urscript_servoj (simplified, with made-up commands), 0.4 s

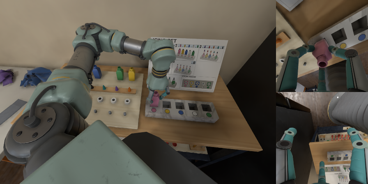R joints 155 48 -137 130 -81 88 123, 335 -254 1122, 0 0 -100, 0 100 0, 142, tips 0 -82 147, 71 41 147, -71 41 147. L joints 94 50 -93 124 -123 107 -15, 405 219 961, 0 0 -100, 58 -82 0, 44, tips 0 28 146, 26 -16 147, -26 -16 147. Torso joints 370. Base. Head 41 49. Camera 84 51 1401, 50 43 -75, 65 -76 0
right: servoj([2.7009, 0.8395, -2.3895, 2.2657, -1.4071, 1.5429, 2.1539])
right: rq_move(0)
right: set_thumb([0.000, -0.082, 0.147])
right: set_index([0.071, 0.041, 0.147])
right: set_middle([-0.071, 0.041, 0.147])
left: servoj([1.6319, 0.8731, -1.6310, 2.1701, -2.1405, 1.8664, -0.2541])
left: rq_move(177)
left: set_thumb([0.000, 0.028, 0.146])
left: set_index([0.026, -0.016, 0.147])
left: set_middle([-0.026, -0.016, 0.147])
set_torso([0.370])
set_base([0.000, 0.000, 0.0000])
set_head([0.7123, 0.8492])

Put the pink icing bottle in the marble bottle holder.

left: servoj([1.6045, 0.8740, -1.6409, 2.1726, -2.1628, 1.8443, -0.2412])
left: rq_move(204)
left: set_thumb([0.000, 0.019, 0.143])
left: set_index([0.009, -0.010, 0.141])
left: set_middle([-0.009, -0.010, 0.141])
set_base([0.000, 0.000, -0.0001])
set_head([0.7098, 0.8494])
